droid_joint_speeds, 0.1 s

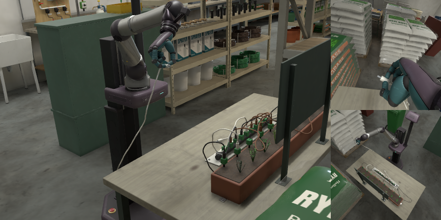R joints 55 44 72 52 95 -90 -75, 604 -356 518, 41 -12 -91, -27 -96 0, 1, tips 18 35 106, 18 57 108, 7 45 63, -10 43 55, -22 42 51. Torso joints 736. Base. Camera 1399 -1239 845, -63 68 -38, 75 66 -6

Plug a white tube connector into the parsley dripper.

[0.00, 0.00, 0.00, 0.00, 0.00, 0.00, 0.00, 1.00, 0.000, 0.000, 0.000, 0.000, 0.000, 0.000, 0.000, 0.000, 0.000, 0.000, 0.000, 0.000, 0.000, 0.000, 0.000, 0.000, 0.000, 0.000, 0.00]
